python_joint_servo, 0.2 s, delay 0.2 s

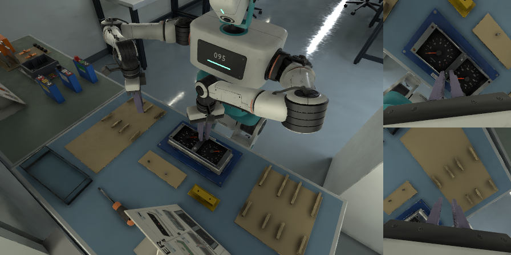R joints 89 56 -76 122 97 -101 110, 376 -224 125, 0 0 -100, -69 -73 0, 28. L joints 109 21 -107 126 -82 72 -25, 297 52 59, 1 1 -100, 80 -60 0, 15. Torso joints 300. Base. Camera 755 340 748, -52 -40 -76, -61 79 1
right.servo_j([1.558, 0.970, -1.333, 2.123, 1.686, -1.766, 1.923])
right.gripper.move(0.028)
left.servo_j([1.901, 0.364, -1.876, 2.207, -1.428, 1.254, -0.445])
left.gripper.move(0.015)
torso.move(0.300)
base.move(0.000, 0.000, 0.000)

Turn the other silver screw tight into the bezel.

right.servo_j([1.555, 0.972, -1.334, 2.125, 1.683, -1.763, 1.922])
left.servo_j([1.956, 0.348, -1.929, 2.205, -1.396, 1.195, 0.494])
torso.move(0.301)
